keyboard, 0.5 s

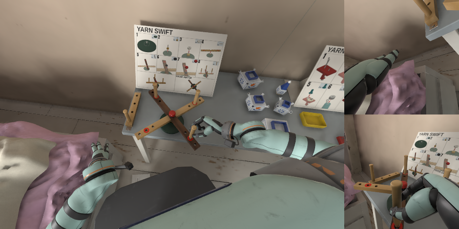R 100 535 229, -68 71 -19, -36 -10 93, 4, tips 13 28 104, 13 52 106, 6 36 58. L -238 619 131, -11 99 -9, 57 -1 -82, 25, tips 47 -87 63, 23 -121 81, 4 -129 85. Base. Camera 671, 3 87 49, 100 -4 0

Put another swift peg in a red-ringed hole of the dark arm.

R> a1 f8 x4 L> x1
